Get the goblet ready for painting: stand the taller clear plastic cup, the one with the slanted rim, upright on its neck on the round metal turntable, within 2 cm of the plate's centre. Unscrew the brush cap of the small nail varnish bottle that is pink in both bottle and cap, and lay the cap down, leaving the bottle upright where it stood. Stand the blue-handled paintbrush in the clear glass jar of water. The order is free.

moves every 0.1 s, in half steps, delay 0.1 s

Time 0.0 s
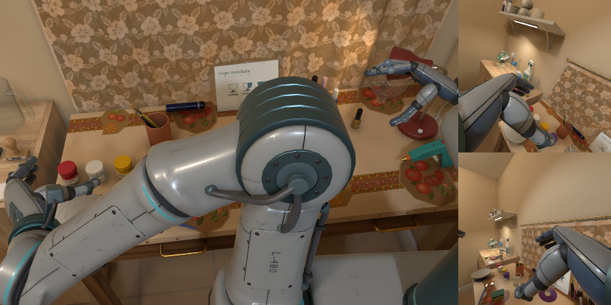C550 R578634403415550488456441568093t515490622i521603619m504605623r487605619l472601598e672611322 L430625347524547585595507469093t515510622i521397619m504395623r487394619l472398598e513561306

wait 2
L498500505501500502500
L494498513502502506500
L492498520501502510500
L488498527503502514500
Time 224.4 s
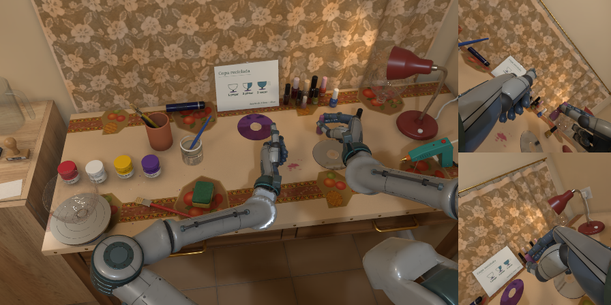C550 R559677428437533570572491569009t515535622i523559622m506558624r492529563l483531556e605620314 L540687418583500556556510418000t554400578i522465571m505466572r489467571l473464567e445670328

Li500500495r500500495
Lt508506504i500501507m500500498
Rt499509497 Lt517527518i499492534m500498517r500500498l500500499
Lt509559536i500459552m500471545r501500502l502501501
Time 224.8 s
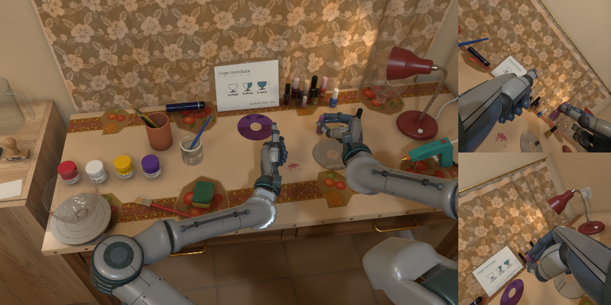C550 R559677428437533570572491569009t515535622i523559622m506558624r492529563l483531556e605620314 L540687418583500556556510418000t556401579i522466569m505467570r489468569l473465566e445670328

Lt477584540i502441541m501439550r502500505l505502503
Lt447581526i503442516m501440532r502500505l507502504
Lt455552509i502469500r501500505l506501501
Lt475524499i501486497m501481500r501500505l504501502
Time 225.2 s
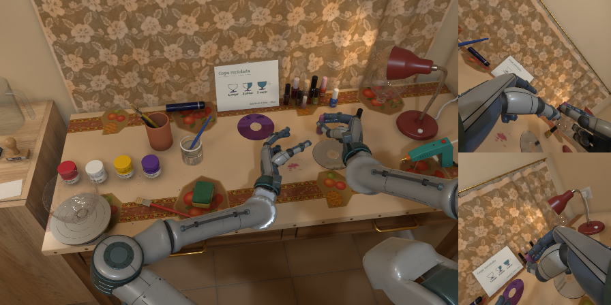C550 R559677428437533570572491569009t515535622i523559622m506558624r492529563l483531556e605620314 L540687418583500556556510418071t532494626i523406622m506409624r491468573l479467569e445670328

Lt491511497i500494498m501489499r500500502l502500501
Lt495500497i500504501m500503499r500500502l502500502
Lt497490498i500511503m500510499
Li500510503m500511500
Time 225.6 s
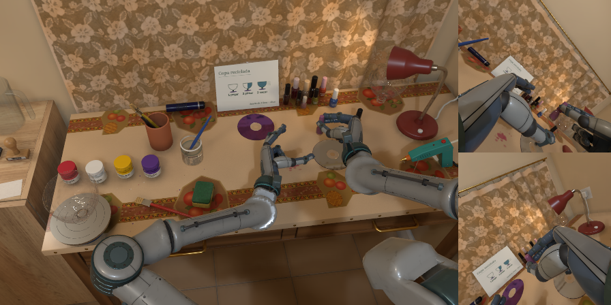C550 R559677428437533570572491569009t515535622i523559622m506558624r492529563l483531556e605620314 L540687418583500556556510418090t516506622i524401621m506401623r491468577l481468570e445670328

Lt499489500i500509502m500512500
Lt500488500i500511501m500512500
Lt500489500i500512500m500512500
Lt500492500i500510500m500512500
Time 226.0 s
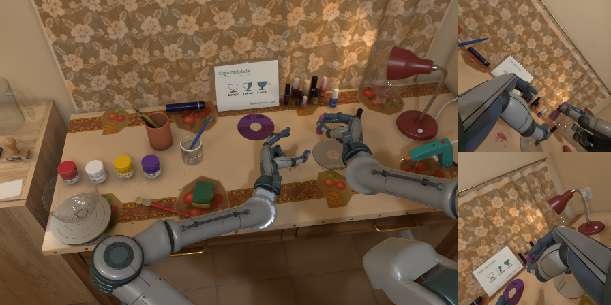C550 R559677428437533570572491569009t515535622i523559622m506558624r492529563l483531556e605620314 L540687418583500556556510418060t515491622i524416623m506416623r491468578l481468571e445670328

Lt500495500i500509500m500505500
Lt500495500i500505500m500505500
Lt500493500i500505500m500504500
Lt500502500m500501500
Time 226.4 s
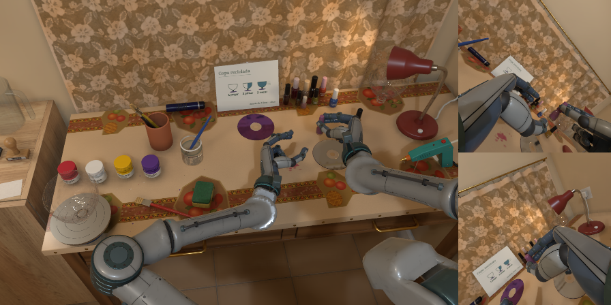C550 R559677428437533570572491569009t515535622i523559622m506558624r492529563l483531556e605620314 L540687418583500556556510418042t515483622i523426623m506425623r491468578l481468571e445670328

Lt500498499i500505499m500503499r500501499l501500499
Lt500498500i500501500m500501500r500501500l501500500
Lt500496500i500499500
Lt500499500
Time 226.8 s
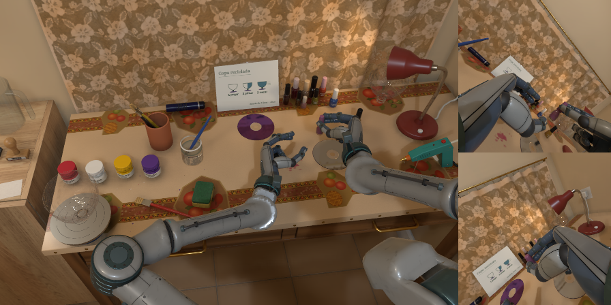C550 R559677428437533570572491569009t515535622i523559622m506558624r492529563l483531556e605620314 L540687418583500556556510418037t515481622i524429623m506428623r491469578l482468570e445670328

Lt500494499i500502500m500503499r500500499l501500499
Lt500497500i501500500m500499500r500499500l501499500
Lt500495499i500502499m500502499r500500499l501500500
Lt500501500i500499500m500499500r500500501
Ll500500501
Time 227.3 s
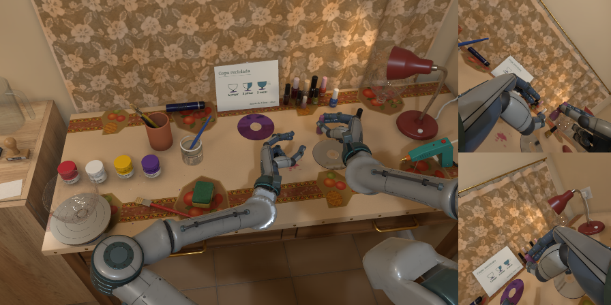C550 R559677428437533570572491569009t515535622i523559622m506558624r492529563l483531556e605620314 L540687418583500556556510418033t515477621i524429623m506429622r492469579l482468571e445670328

hold
Rm500492496 Li500499500r500500499
Lr500500499
hold
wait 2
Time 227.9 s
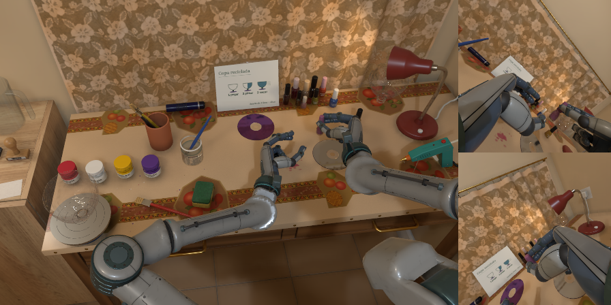C550 R559677428437533570572491569009t515535622i523559622m506558623r492529563l483531556e605620314 L540687418583500556556510418034t515477621i524428623m506429622r492469578l481468571e445670328

hold
L511500507
L524500515498500501500
R501502502 L536500526
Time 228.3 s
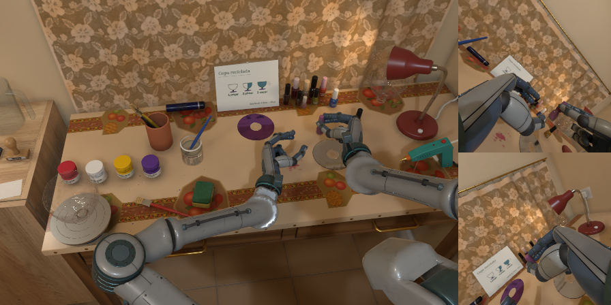C550 R559677428437533570572491569009t515535622i523559622m506558623r492529563l483531556e605620314 L542687419583500556556510418034t515477621i524428623m506429622r492469578l481468571e446670329

L545498531496500501500
R500500500 L550496534
L549496532497498499500
L539498527497498499500
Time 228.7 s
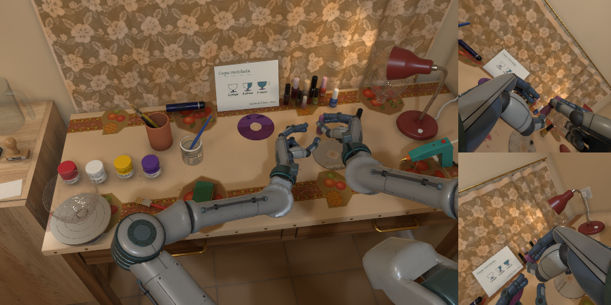C550 R559677428437533570572491569009t515535622i523559622m506558623r492529563l483531556e605620314 L552686426583502556556508417034t515477621i524428623m506429622r492469578l481468571e454666337

L528498520498500501500
L514498510
hold
L500500500
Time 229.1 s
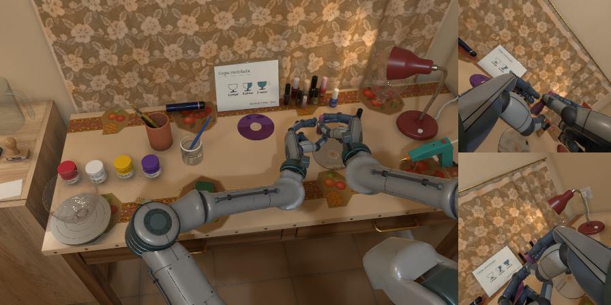C550 R559677428437533570572491569009t515535622i523559622m506558623r492529563l483531556e605620314 L557686429583502556556507417034t515477621i524428623m506429622r492469578l481468571e461664342

hold
L500502500497500499500t500496500i500503500m500503500
L500504500492500494500i500504500m500504500
L499506498485500488500
L499506498488500489500t500497500i500504500m500504500
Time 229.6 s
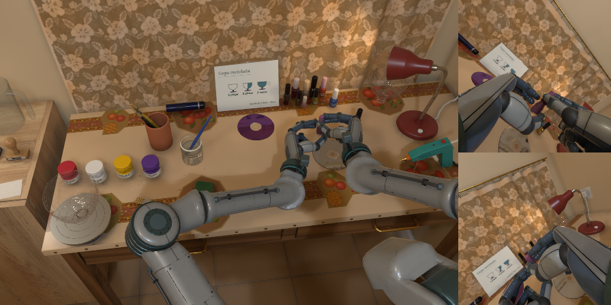C550 R559677428437533570572491569009t515535622i523559622m506558623r492529563l483531556e605620314 L557687429583502556556502417028t516474621i524431623m506432622r492469578l481468571e461664342

Lt499497500i500504500m500504500
Li500504500m500504500
Lt500497500i500504500m500504500
Lt500496501i500504500m500504501
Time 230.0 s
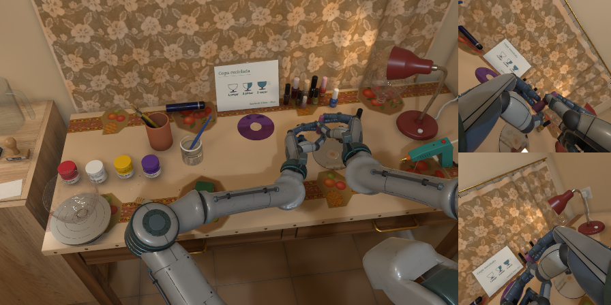C550 R559677428437533570572491569009t515535622i523559622m506558623r492529563l483531556e605620314 L557687429583502556556497417020t515471622i524435623m506436622r492469578l481468571e461665342

Lt500496500i500504499m500504500
Lt500501500i500504499m500505500
Lm500500499
Li500501500m500499500
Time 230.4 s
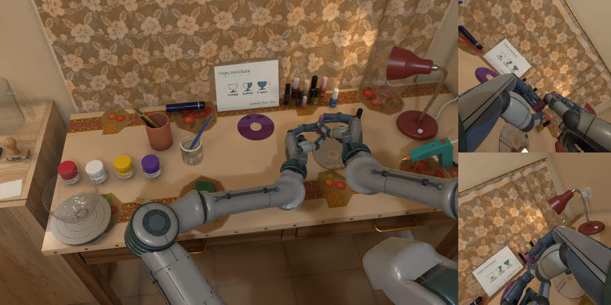C550 R559677428437533570572491569009t515535622i523559622m506558623r492529563l483531556e605620314 L557687429583502556556497417016t515471622i524440622m506440623r492469578l481468571e461664342

hold
Rt501510497
Li500501500
Li500502500
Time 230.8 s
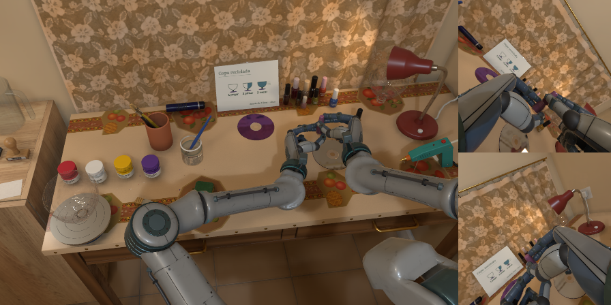C550 R559677428437533570572491569009t515535622i523559622m506558623r492529563l483531556e605620314 L557687429583502556556497417017t515472622i524440622m506439623r492469578l481468571e461664342

hold
Lt500497500i500501500m500502500
Lt500491498i499503499m500504498r500501498l501500498
Lr500501496l502501496
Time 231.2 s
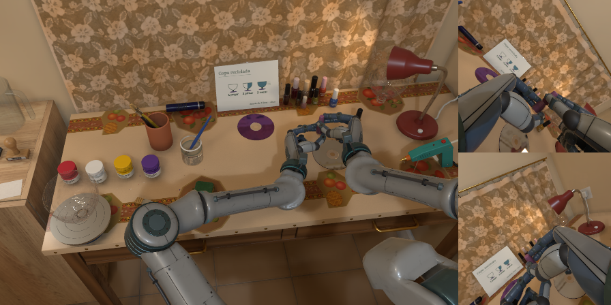C550 R559677428437533570572491569009t515535622i523559622m506558623r492529563l483531556e605620314 L557687429583502556556497417016t515471622i524441622m506439623r492469578l481468571e461664342

Li499504499m500503498r500501496
Lt501491497i499505499m500504498r500501496l502501496
Lt501493498i499504499m500504499
Lt500497500i500501500m500501500r500500499l500500501
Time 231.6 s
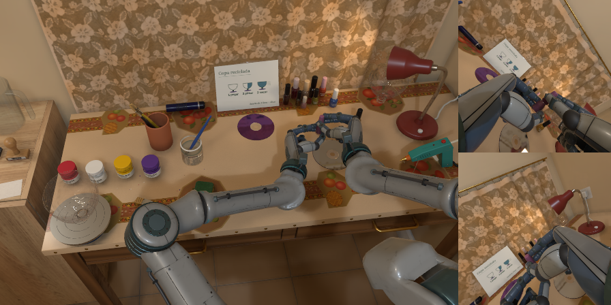C550 R559677428437533570572491569009t516535622i523559622m506558623r492529563l483531556e605620314 L557687429583502556556497417013t515469622i524441622m507440622r492470574l483469566e461664342

Lt500501500i500499500m500499500r500499502
Lt500503500i500495500m500497500
Lt500503500i500494501m500496500r500500501
Li500498500
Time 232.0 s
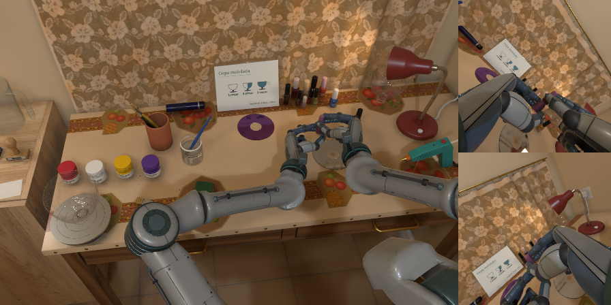C550 R559677428437533570572491569009t516535622i523559622m506558623r492529563l483531556e605620314 L557687429583502556556497417018t515472622i524438623m507438622r492469576l483469567e461664342

hold
Rt499511496i500498500m499493497 Li500499500m500497500r500500501l500499502
Li500497500
Li500496500r499499501l500499502
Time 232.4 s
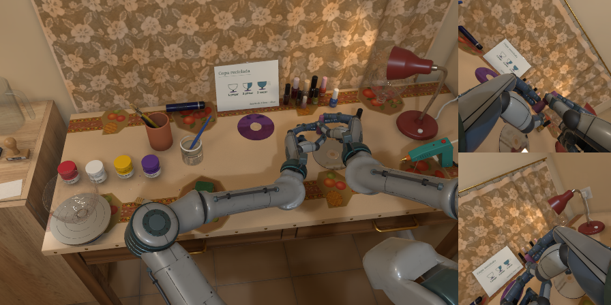C550 R559677428437533570572491569009t515535622i523559622m506558623r492529563l483531556e605620314 L557687429583502556556497417022t515473622i524436623m507434623r492469576l482469568e461664342

Lm500499500l500499502
Lt500499500
hold
L499498498
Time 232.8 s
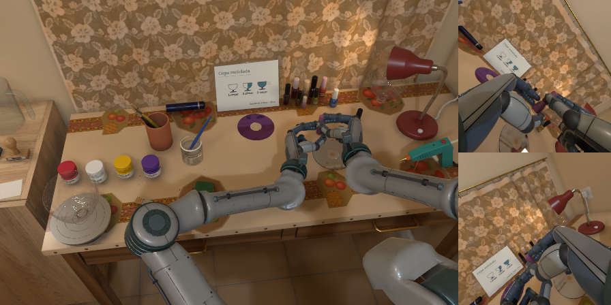C550 R559677428437533570572491569008t515535622i523559622m506558623r492529563l483531556e605620314 L557687429583502556556497417025t515473622i524433623m507433623r491468578l482468569e461664342

L498494494
hold
L499498496
hold
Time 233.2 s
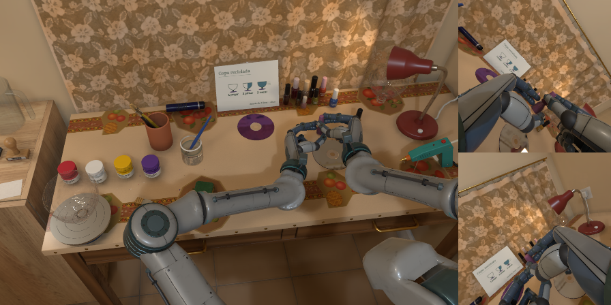C550 R559677428437533570572491569008t515535622i523559622m506558623r492529563l483531556e605620314 L557686428583502556556497417024t515472622i524433623m507433623r491468578l482468570e460664342

Lr500501500
Lt500494499i500502500m500504500
Li500503500
Lt500495500m500504500
Lt500499500i500503500m500505500
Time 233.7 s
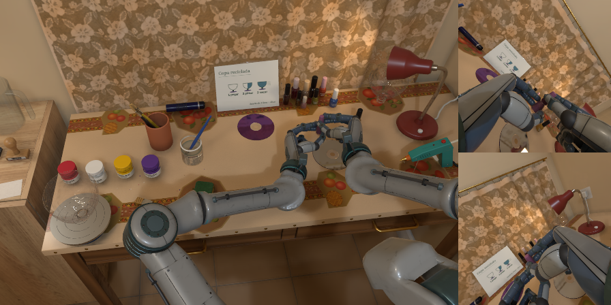C550 R559677428437533570572491569008t515535622i523559622m506558623r492529563l483531556e605620314 L557686428583502556556497417018t515468622i524435623m507436623r491469578l482468570e460664341

Lt500501500i500503500m499500500
Li500503500
Li500503500m500499500
Li500504499
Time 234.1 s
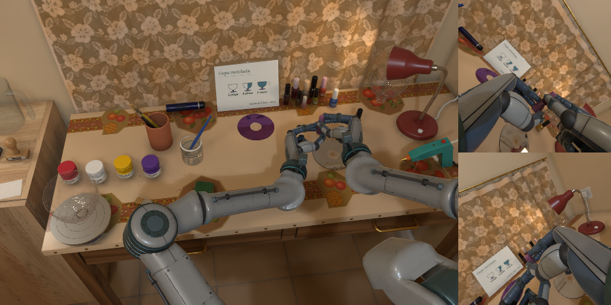C550 R559677428437533570572491569008t515535622i523559622m506558623r492529563l483531556e605620314 L557686428583502556556497417017t515470622i524439623m506436623r491469578l482468570e460664341

Li500505499
Lt500494498i499502500m500503499r500500499
Rt499510496m500494497 Lt501489496i499503499m500505498r500501496l501500497
Lt501487496i499504499m500505498l502501496
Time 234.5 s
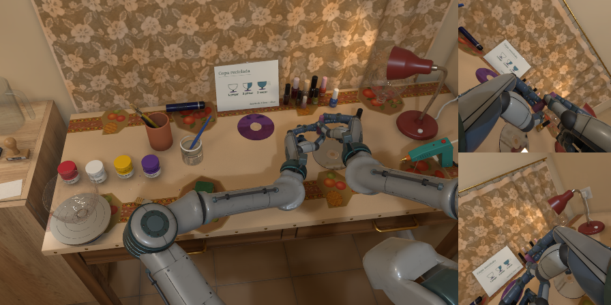C550 R559677428437533570572491569008t515535622i523559622m506558623r492529563l483531556e605620314 L557686428583502556556497417015t515469622i524440622m506438623r491469578l482468570e460664341

Lt501489497i499505499r500501496
Li499506499m499505498r500501496l501501496
Lr500501496l501501496
Lt501489496i499506498m499506498r500501496l501501496
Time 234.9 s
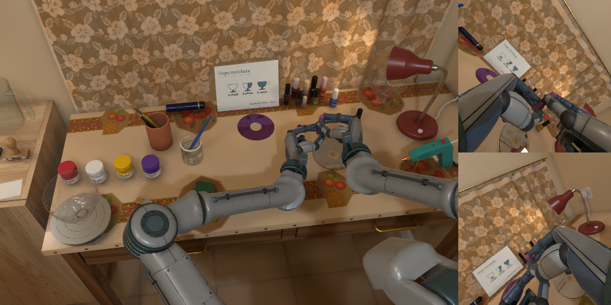C550 R559677428437533570572491569009t515535622i523559622m506558623r492529563l483531556e605620314 L557686428583502556556497417013t515468622i524440622m506438622r491470573l483469564e460664341

Lt501488496r500501496l501500496
Lt501487496i499506498r500501496
Lr500501496l500500498
Li499507499r500500496l500500498
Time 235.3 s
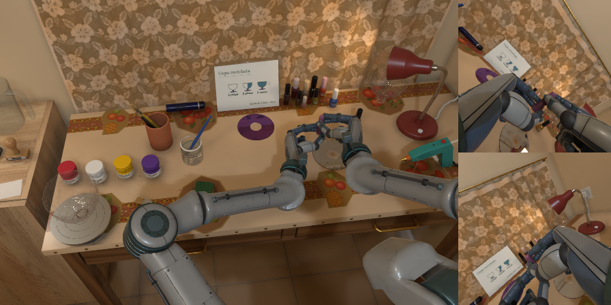C550 R559677428437533570571491569009t515535622i523559622m506558623r492529563l483531556e605620314 L557686428583502556556497417013t515467622i524440622m506438623r492472569l484470559e460664341

Lr500500496
Lm500506497l500499499
hold
Lt501486495i499507498r500500497
